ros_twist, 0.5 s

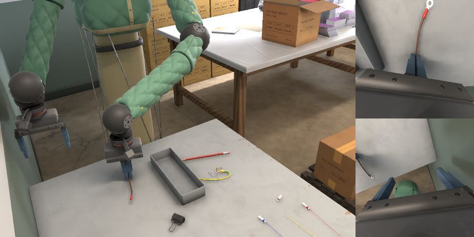R 804 -376 935, 0 0 -100, 0 -100 0, 110. L 883 -155 821, 0 0 -100, -13 -99 0, 3. Camera 1691 -211 1473, -83 24 -50, 32 95 -7

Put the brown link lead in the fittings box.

right_twist: {linear: {x: -0.001, y: 0.000, z: 0.001}, angular: {x: 0.00, y: 0.00, z: 0.00}}
right_gripper: {position: 0.110}
left_twist: {linear: {x: 0.004, y: 0.012, z: 0.165}, angular: {x: 0.00, y: 0.00, z: 0.01}}
left_gripper: {position: 0.000}
